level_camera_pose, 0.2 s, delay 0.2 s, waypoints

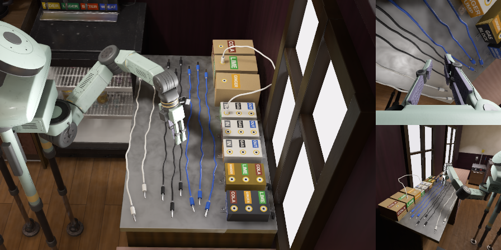R -7 1316 1133, 18 96 -22, 63 -28 -73, 27. Base. Camera 1433, 2 74 67, 100 -3 0
R498829533518596478563472427027 B500500500

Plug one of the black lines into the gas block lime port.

R496830527512596475573474437027
